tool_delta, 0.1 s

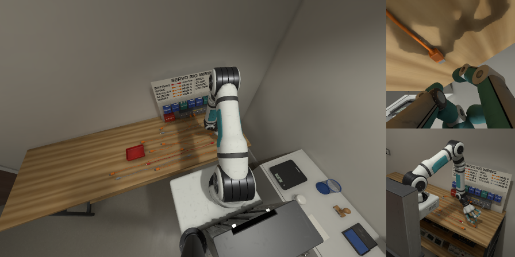R 267 885 559, 63 75 17, 73 -66 20, 38, tips 0 28 100, 17 -6 147, 16 22 108, -15 20 107, -18 -6 147. Camera 950, 0 83 56, 100 0 0

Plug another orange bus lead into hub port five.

R500499502500499501501t500500500i500500500m500500500r500500500l501499500
